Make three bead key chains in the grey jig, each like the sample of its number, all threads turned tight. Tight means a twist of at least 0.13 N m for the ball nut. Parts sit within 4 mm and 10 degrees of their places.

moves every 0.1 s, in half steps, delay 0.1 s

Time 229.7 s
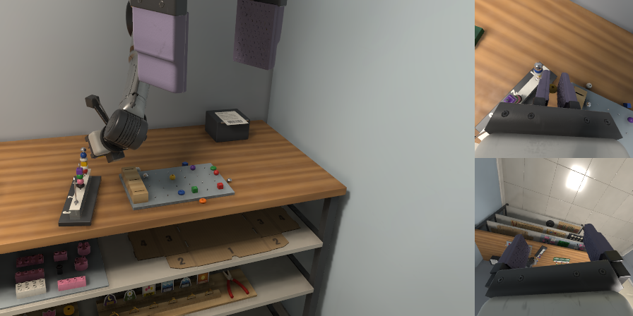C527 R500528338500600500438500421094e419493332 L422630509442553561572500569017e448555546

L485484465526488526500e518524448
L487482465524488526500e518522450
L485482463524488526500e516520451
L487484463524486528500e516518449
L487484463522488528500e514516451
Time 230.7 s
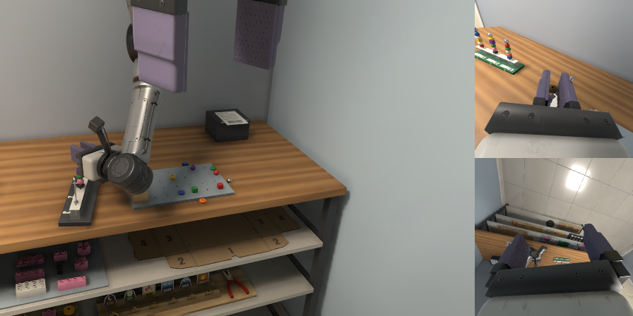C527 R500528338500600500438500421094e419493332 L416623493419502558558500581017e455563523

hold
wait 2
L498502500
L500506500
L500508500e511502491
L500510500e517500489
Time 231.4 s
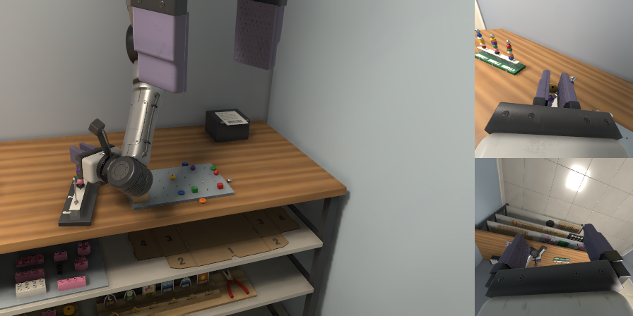C527 R500528338500600500438500421094e419493332 L416624493419501558558500581017e456564521

L502510502e515500489
L500510500e509500489
L500508500e509502489
L500508500e509502489
L500510500e509500487
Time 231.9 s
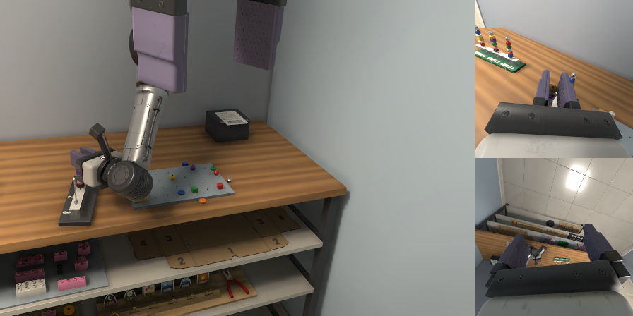C527 R500528338500600500438500421094e419493332 L416627493419501558558500581017e459564518

L500510500e509500485
L500508498500500500500e507500489
L500504500
hold
hold
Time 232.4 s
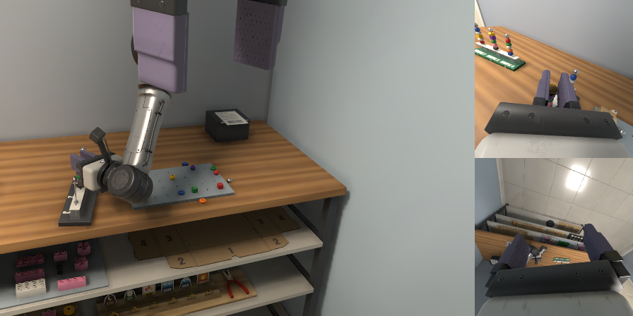C527 R500528338500600500438500421094e419493332 L416629493419501558558500581017e460564516

hold
L500500500500500500512
hold
hold
hold
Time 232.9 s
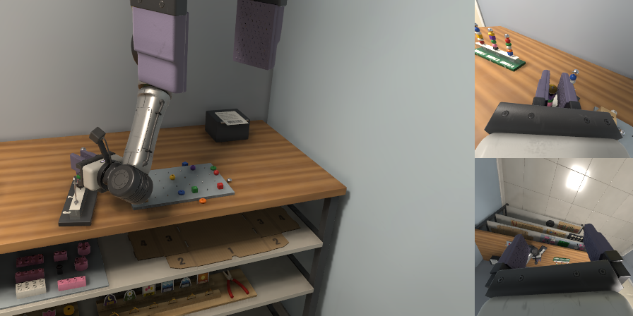C527 R500528338500600500438500421094e419493332 L416629493419501558558500581026e460564516

hold
hold
L502484502
L504456504498498496500e528484544
L509452509493492490500e535474563
L513476517488484481500
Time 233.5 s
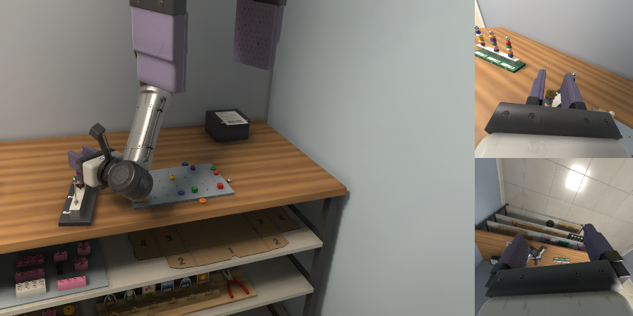C527 R500528338500600500438500421094e419493332 L416623493418504557557500582029e464561524

L516502519486478475500
L520514521484478473500
L522518520486478473500
L522518520486478471500
L520518521488478469500
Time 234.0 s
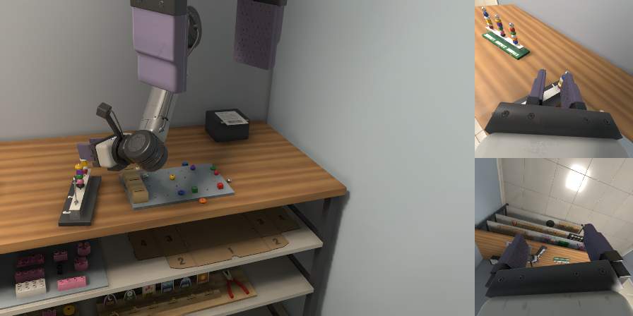C527 R500528338500600500438500421094e419493332 L421624498413529540542500591029e468553540

L522516520490478469500
L523518518490478471500
L524518520492478471500
L524516520492478469500
L524516520494478468500
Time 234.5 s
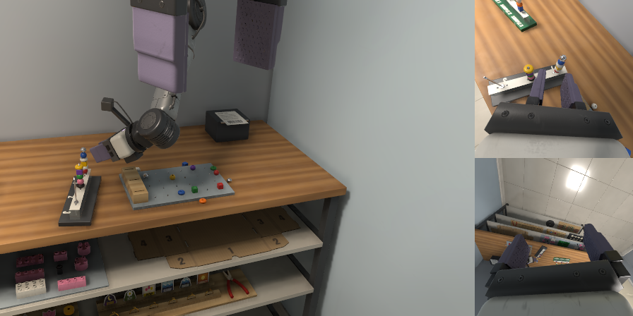C527 R500528338500600500438500421094e419493332 L427629503419555519523500597029e469545553

L524516520496478468500
L524516520496478468500
L526514522498480468500
L526516524499480468500
L526516522499478466500
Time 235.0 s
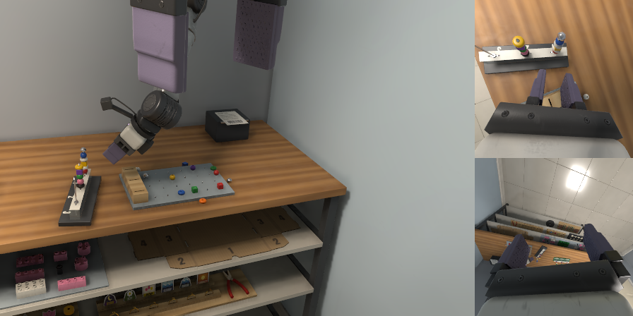C527 R500528338500600500438500421094e419493332 L433633509436577503504500600029e468536563

L526514522499478466500
L526514522501478468500
L528514522504478470500
L526514522506478469500
L526514524505478467500
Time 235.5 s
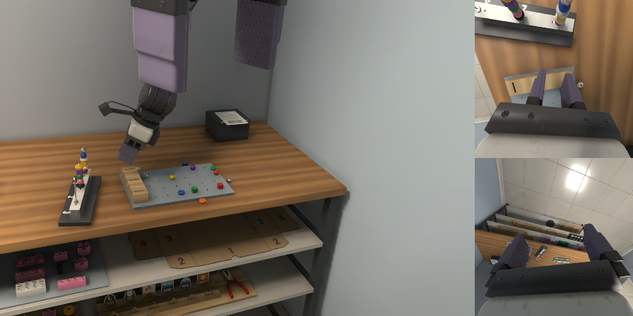C527 R500528338500600500438500421094e419493332 L440636514461592494484500599029e463531570

L526514524507480467500
L526512526509480467500
L528512526510480469500
L524512524510480473500
L520510521508482477500
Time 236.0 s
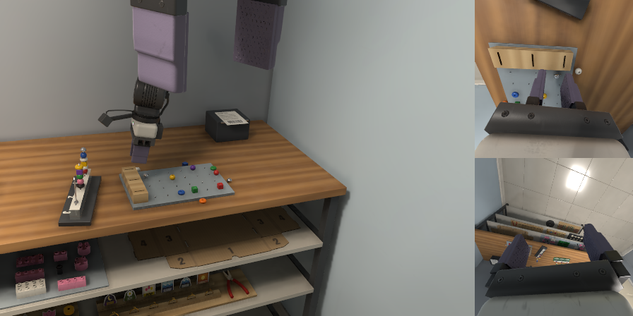C527 R500528338500600500438500421094e419493332 L447640521489599496466500594029e450530574

L515506515507488481500
L511504511505492488500
hold
hold
hold
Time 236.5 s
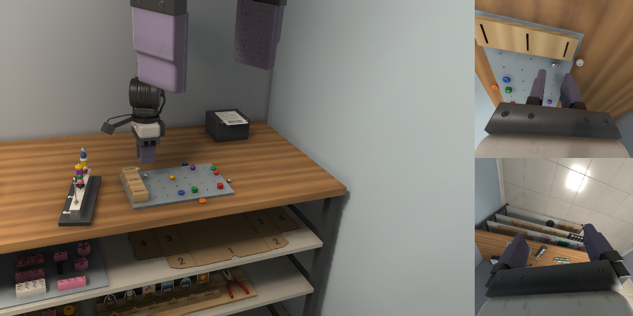C527 R500528338500600500438500421094e419493332 L450641524500600500458500591029e445531574

L498528500e501518486
L498556500e496536472
L498564498e493540466
L498550498
L500528500
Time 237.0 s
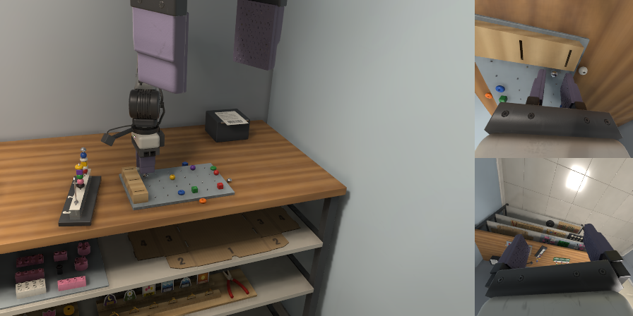C527 R500528338500600500438500421094e419493332 L450651524500600500459500591029e443538568

hold
hold
hold
L500500500500500500472
hold
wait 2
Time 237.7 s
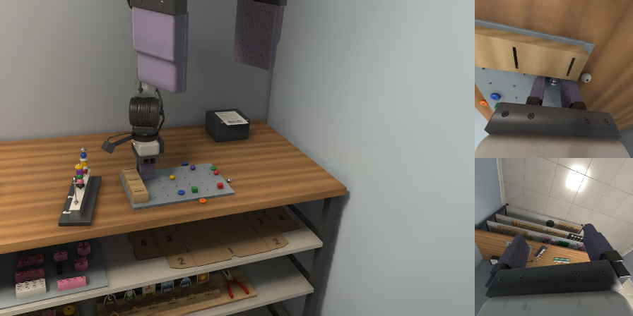C527 R500528338500600500438500421094e419493332 L450653524500600500459500591024e443539568

hold
hold
hold
hold
L500482500
L498450498
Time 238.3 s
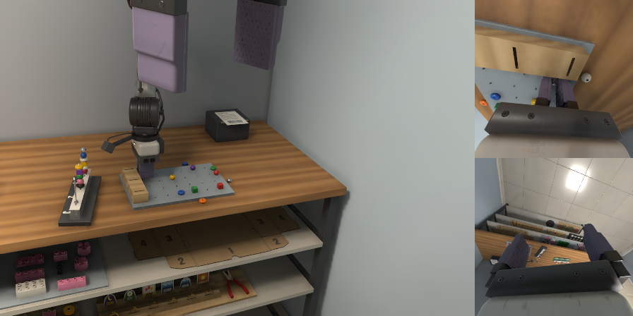C527 R500528338500600500438500421094e419493332 L450653524500600500459500591012e443538568

L485430487500504500500
L461428465500510500500
L439438441500514500500e475494508
L426452428500516500500e463510493
L422460426500516500500e454522482
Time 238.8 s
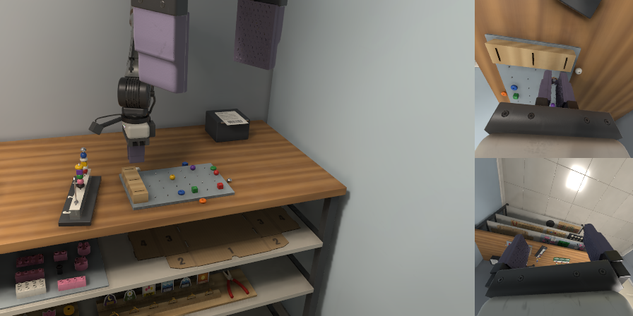C527 R500528338500600500438500421094e419493332 L443638517500600500464500593012e441533573

L420464424500518500500e450526476
L422466426500518500500e450528472
L428466429500516500500e451526470
L439474441500514500500e458524471
L455488457500510500500e470520474
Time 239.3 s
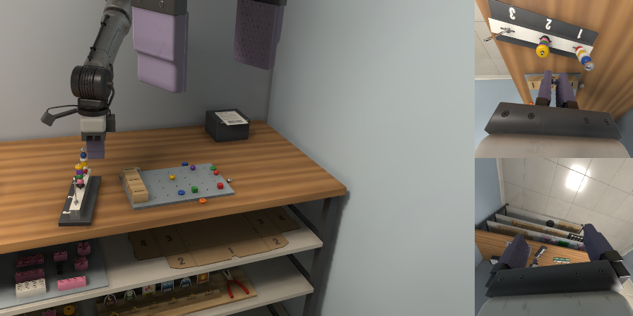C527 R500528338500600500438500421094e419493332 L422628497500600500480500598012e426540566

L472496474
L489500489500502500500
hold
hold
hold
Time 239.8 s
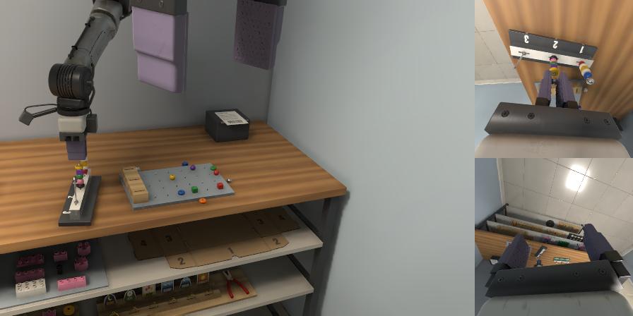C527 R500528338500600500438500421094e419493332 L417627492500600501483500599012e424542563

L500502500
L500506500
L500508500
L500510500
L500510500
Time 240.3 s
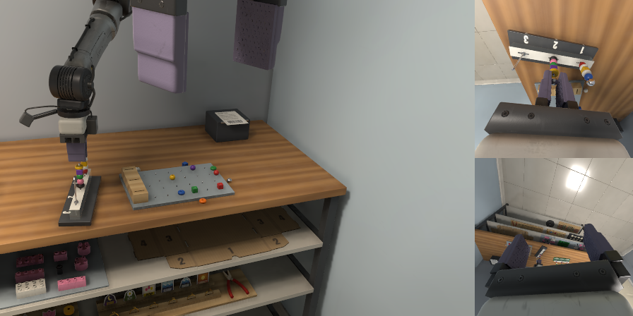C527 R500528338500600500438500421094e419493332 L417629492500600501483500599012e424542563

L500508500
L500506500
L500506500
L500506500
hold
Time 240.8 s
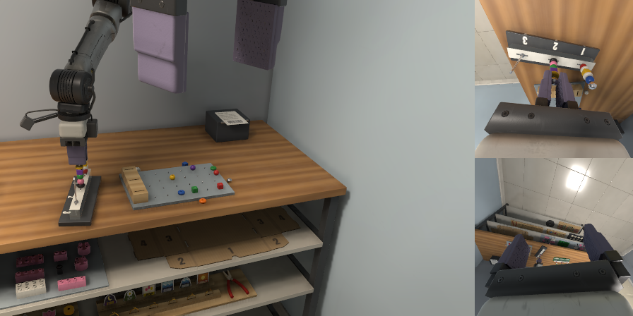C527 R500528338500600500438500421094e419493332 L417630492500600501483500599012e424543562

L500500500
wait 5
L500500500500546502500
L500500500500592502500
L504500502500614500500e594516491
L502500500500614500500
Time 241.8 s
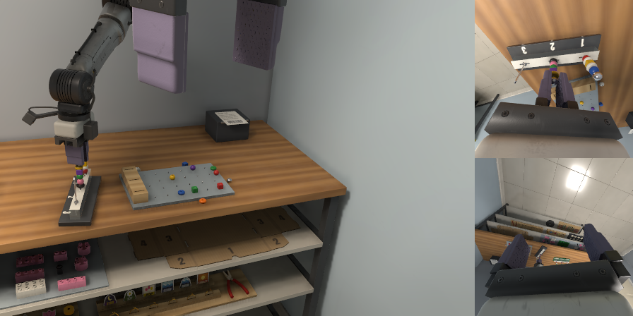C527 R500528338500600500438500421094e419493332 L417630492500600500534500594012e435545561

L500502500500614502500
L500502500500614502500
L500500500500614500500e574514472
L500502500500614500500
L500502500502614502500
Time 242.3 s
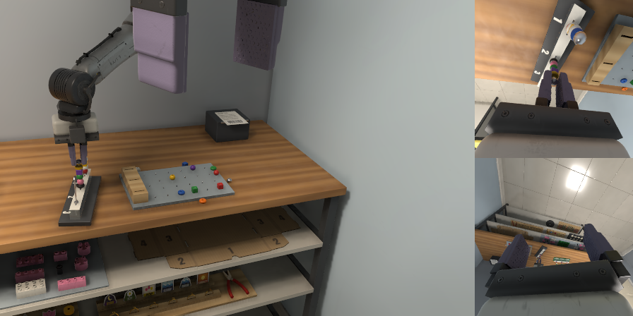C527 R500528338500600500438500421094e419493332 L417630492501600500595499530012e451548557

L500502500502614502500
L500502500500614500500
L500502500500616500500e557508457
L500502500502614500500
L500502500502614502500
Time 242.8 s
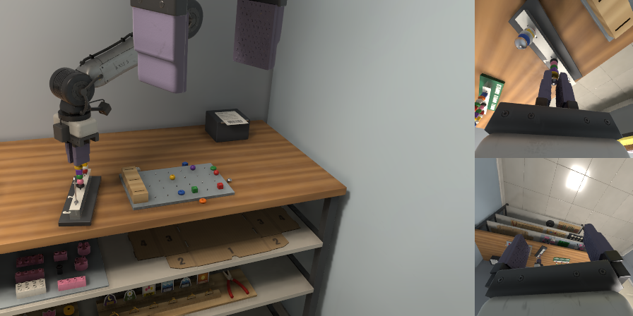C527 R500528338500600500438500421094e419493332 L417630492501600501568500427012e469550545

L498502500502614502500
L498502500500614502500e548506444
L498502500500614500500
L500502500502616500500
L500502498502616500500
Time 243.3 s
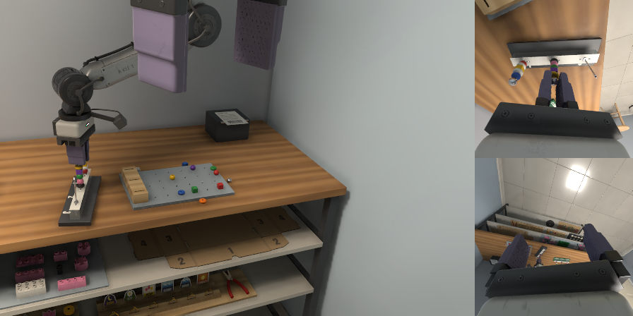C527 R500528338500600500438500421094e419493332 L417630493501600500473500404012e481552531

L500502498502614500500
L500502500502614500500e526502448
L500502500502614500500e512502473
L498502500502614500500e503502490
L498504500500614500500e496502504
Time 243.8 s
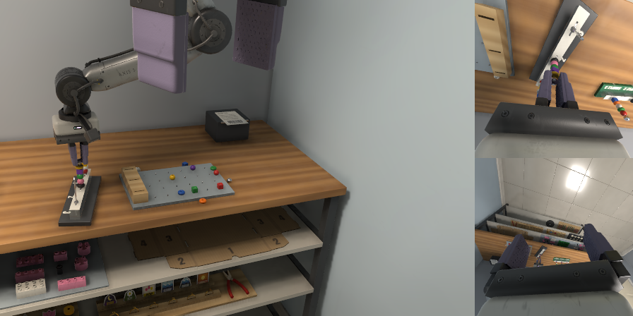C527 R500528338500600500438500421094e419493332 L417630493501600500404501473012e486552521

L500504498500614500500e496500504
L500504498500614502500e507500483
L498504498502616502500
L498504498502616500500
L498504498500614500500
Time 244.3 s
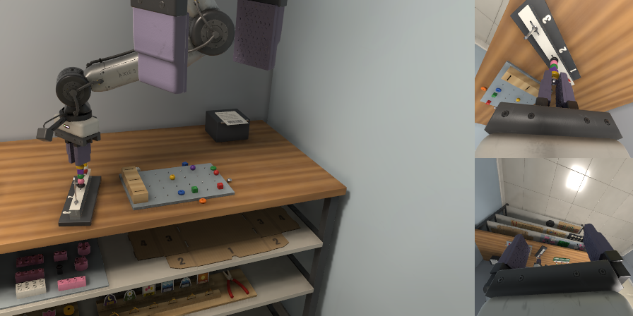C527 R500528338500600500438500421094e419493332 L417630493501600500427501569012e490552512

L498504498502606502500
L498504498502568502500
L498504498502528500500
hold
hold
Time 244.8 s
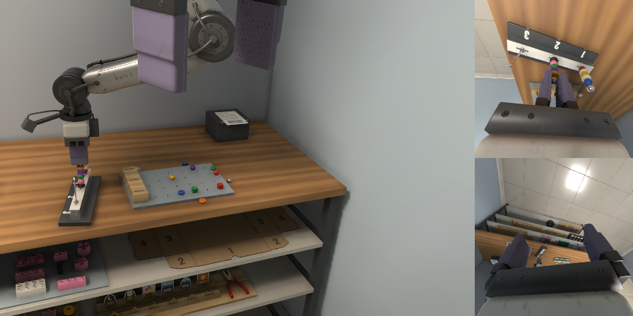C527 R500528338500600500438500421094e419493332 L417630492501600500471500596012e492551498

L500500500500500500500
hold
hold
hold
L500500500500500500500
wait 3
L502500500500500500510
L502500500500500500509
hold
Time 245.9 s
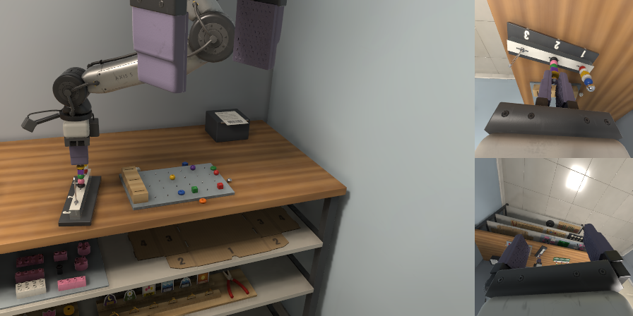C527 R500528338500600500438500421094e419493332 L417630493500600500471500596012e492551498

L500500500
hold
L496502500500470500500
L496502498500428502500
L496502502500398502500
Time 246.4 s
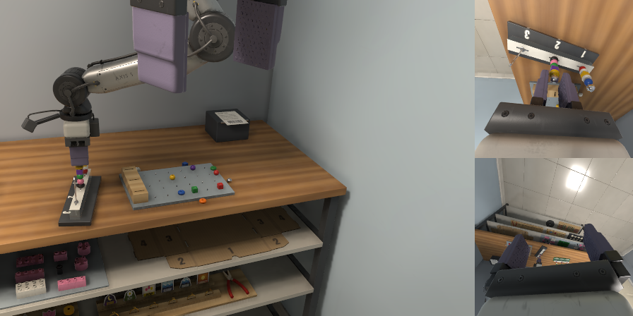C527 R500528338500600500438500421094e419493332 L417631492501600500458500591021e491552504

L498502500500390500500
L500502500500390498500
L500500500498390498500
L500500502498390500500
L500500500498392500500
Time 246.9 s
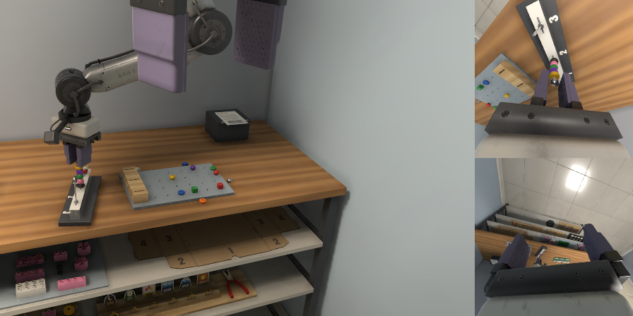C527 R500528338500600500438500421094e419493332 L417631492501600500401501516021e484552526

L500500498500392500500
L500500500500390498500
L500500500500390498500
L498500500498390498500
L500500500498390500500
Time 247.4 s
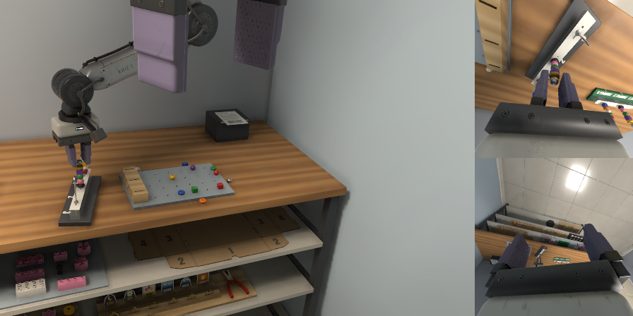C527 R500528338500600500438500421094e419493332 L417631492501600501432501427021e473551541

L498500502498392500500
L500500500500392500500
L500500500500390498500
L500500500500390498500
L498500500500390500500
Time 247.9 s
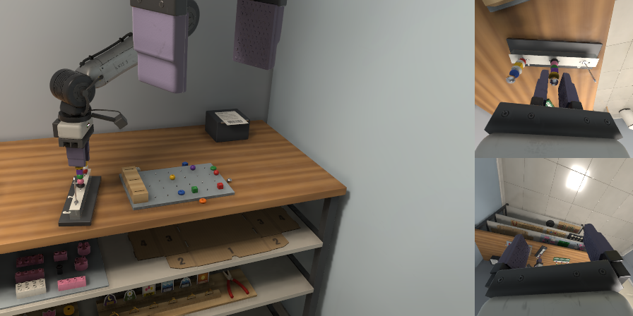C527 R500528338500600500438500421094e419493332 L417631493501600501523501403021e459549552

L500500498498390500500
L500500498498390498500
L498498500500392498500
L498500500500392500500e437490521
L500500498500390500500
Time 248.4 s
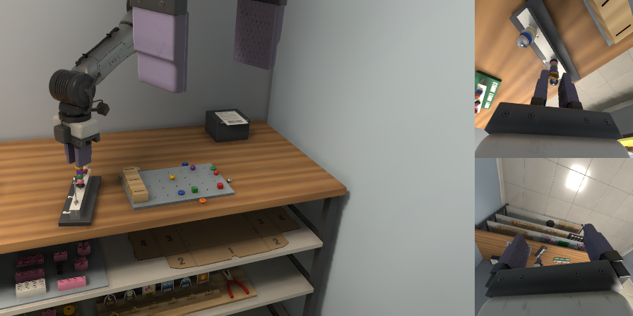C527 R500528338500600500438500421094e419493332 L417631493500600501593500465021e443547559

L502500500500390498500
L498500500500390498500
L498500500498390498500
L500500500498392500500
L500500500500392500500e411482495
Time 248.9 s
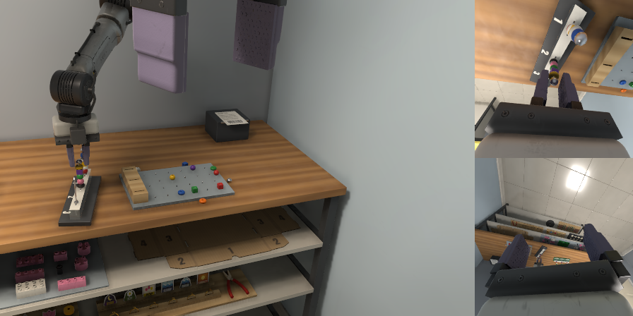C527 R500528338500600500438500421094e419493332 L417631492500600500581500558021e422542562

L500500498500390500500
L500500498500390498500
L500498500500390498500
L500500500500392498500e401476460
L500500500500418500500
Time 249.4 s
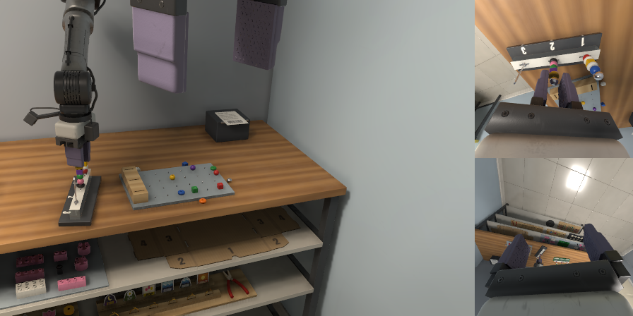C527 R500528338500600500438500421094e419493332 L417631492500600500496500600021e396537555

L500500500500460500500
hold
hold
L500500500500502500479
hold
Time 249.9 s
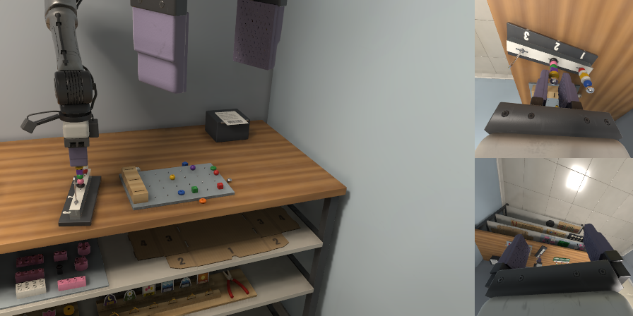C527 R500528338500600500438500421094e419493332 L417631492500600500469500595021e392536553

hold
hold
hold
hold
hold
L500500500500528500500
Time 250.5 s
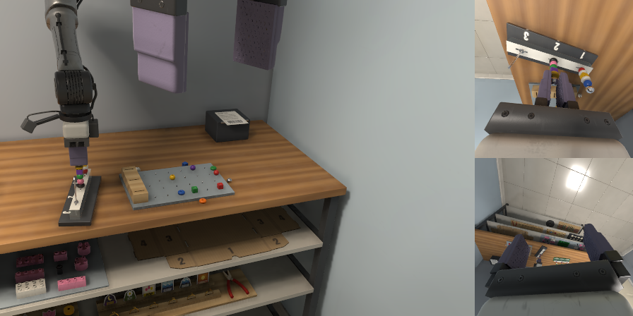C527 R500528338500600500438500421094e419493332 L417631493500600500470500595013e392536553

L500500498500570500500
L502500500498600500500
L502500500498608500500e607522540
L500500500500608500500
L500500500500610500500
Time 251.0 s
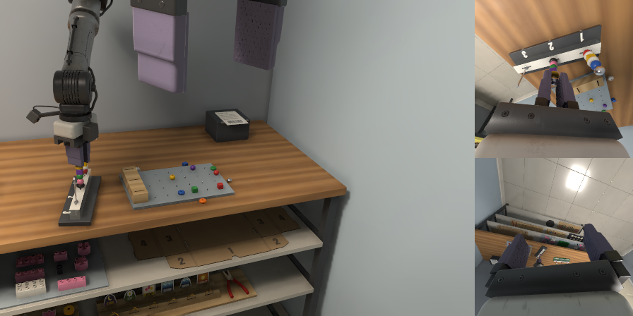C527 R500528338500600500438500421094e419493332 L417631492500600500548500588013e413541561

L500500500500610500500
L500500500500610502500
L498500500500608502500e596518494
L500500500498610500500
L498500500498610500500
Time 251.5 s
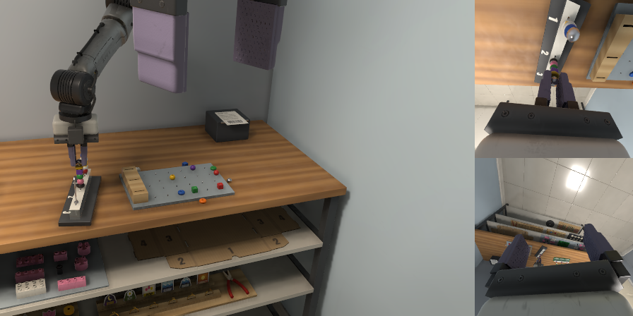C527 R500528338500600500438500421094e419493332 L417631492500600499600500509013e438545561

L498500500500610502500
L500500498500608502500
L500500500500610500500
L500500500500610500500
L500500500500610500500
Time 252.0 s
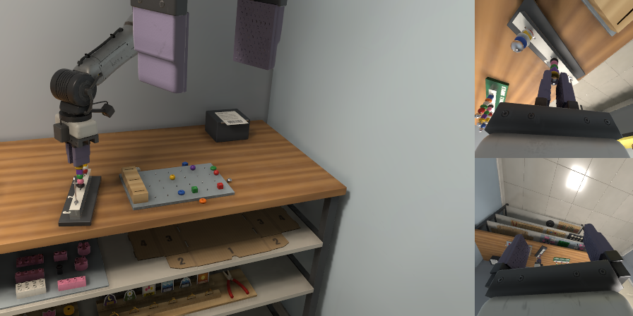C527 R500528338500600500438500421094e419493332 L417631492499600500562500422013e455548555

L500500498500608500500
L500500498500610500500
L500500500500610500500
L500500500500610500500
L500500500500610500500e552506452
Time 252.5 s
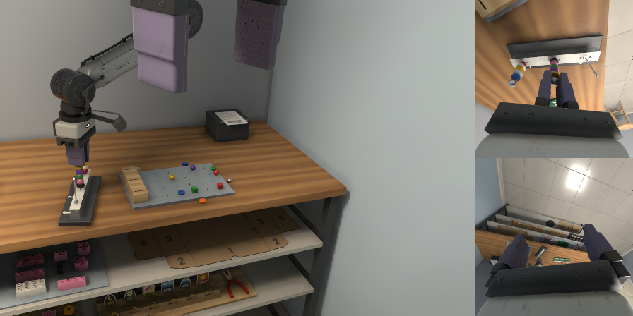C527 R500528338500600500438500421094e419493332 L417631492500600500470500405013e469550545

L500500498500610500500
L500500498500608502500
L500500500500608502500
L500500500500610502500
L500500500500610500500
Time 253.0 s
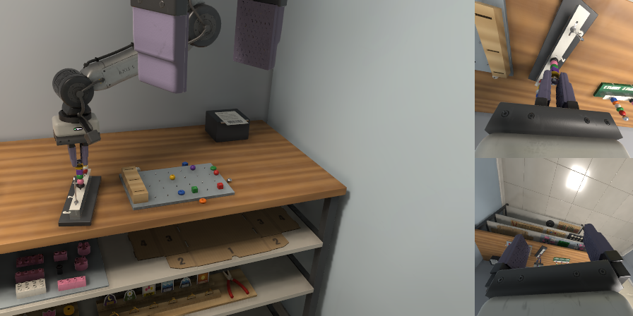C527 R500528338500600500438500421094e419493332 L417631492500600501407500463013e478551535

L498500498500610500500
L498500500500610500500
L500500500500610502500e526502444
L500500500500610502500
L498500500500610500500
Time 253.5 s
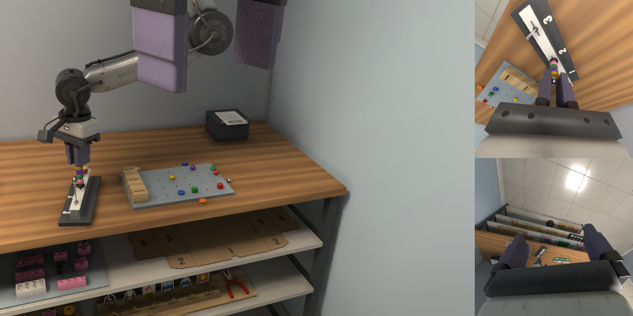C527 R500528338500600500438500421094e419493332 L417631492500600500424500565013e488552515

L500500498500610500500
L500500498500582500500e513496433
L500500500500540500500
hold
L500500500
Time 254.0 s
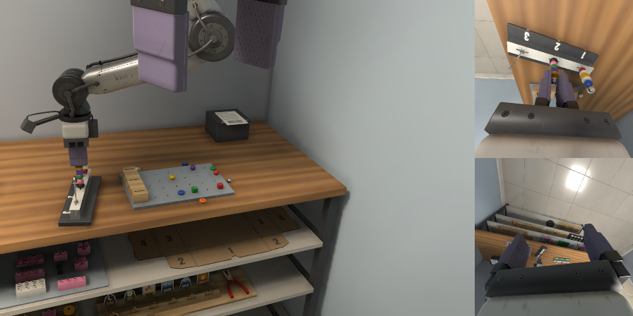C527 R500528338500600500438500421094e419493332 L417631492501600500471500596013e491552502

L500500500500498502510
L500500500500500502508
L500500500500500500500
hold
hold
L500500500500472500500
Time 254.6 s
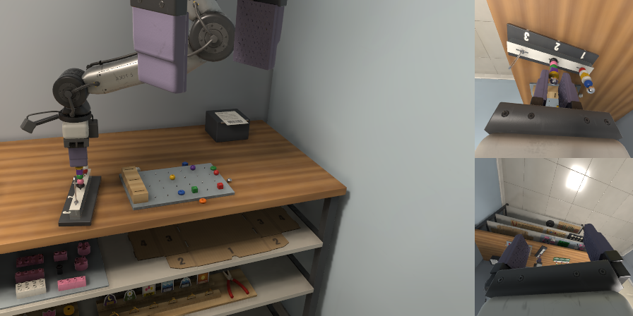C527 R500528338500600500438500421094e419493332 L417631492500600500471500596021e491552502

L498500500500430500500
L498500502500400500500
L500500502500392500500
L502500498500390500500
L500500500500390500500
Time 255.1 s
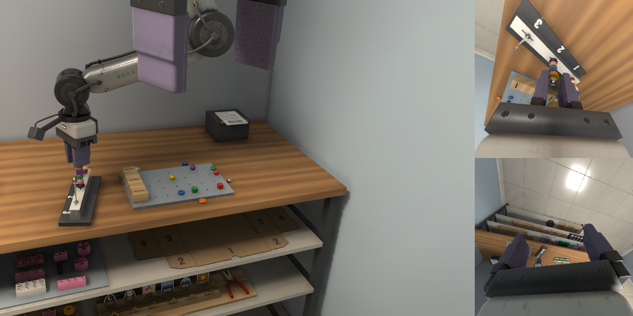C527 R500528338500600500438500421094e419493332 L417631492500600500416500554021e486552520

L498500500498390500500
L500500500498392500500
L500500500500390500500
L500500500500390500500
L498500500500390500500
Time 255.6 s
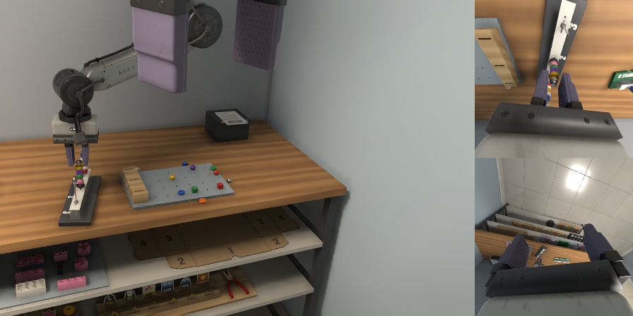C527 R500528338500600500438500421094e419493332 L417631492500600500409500459021e476551538

L500500500498392500500
L500500500498390500500
L500500500500390500500
L500500500500390500500
L500500498500390500500
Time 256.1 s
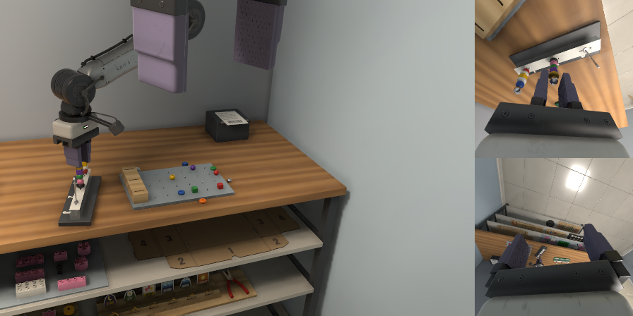C527 R500528338500600500438500421094e419493332 L417631492500600500483500401021e464550550

L500500500500390500500
L500500500500392500500
L500500500500392500500
L498500500500390500500
L498500500500390500500
